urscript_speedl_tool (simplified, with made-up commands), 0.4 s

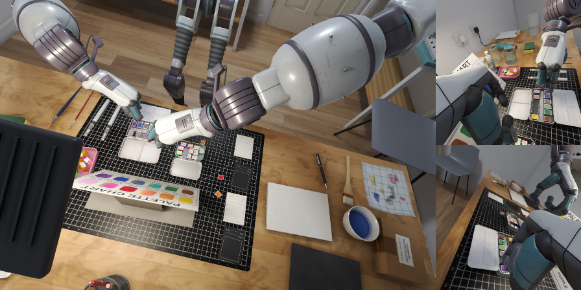R -170 605 406, 18 98 -8, 87 -20 -45, 0, tips 30 54 100, 26 60 154, 8 54 93. L -41 528 300, -13 96 26, 92 1 40, 9, tips 24 -37 133, 26 -79 135, 9 -54 93. Base. Camera 654, 15 87 47, 99 -17 0

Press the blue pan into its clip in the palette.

right: speedl(in_tool([0.003, 0.006, 0.007, 0.00, 0.00, 0.00]), a=5)
right: rq_move(255)
right: set_thumb([0.000, 0.000, 0.000])
right: set_index([0.000, 0.000, 0.000])
right: set_middle([0.000, 0.000, 0.000])
left: speedl(in_tool([-0.201, 0.096, -0.056, 0.15, -0.16, -0.46]), a=5)
left: rq_move(235)
left: set_thumb([0.000, 0.000, 0.000])
left: set_index([0.000, 0.000, 0.000])
left: set_middle([0.000, 0.000, 0.000])
set_base([0.000, 0.000, 0.000])
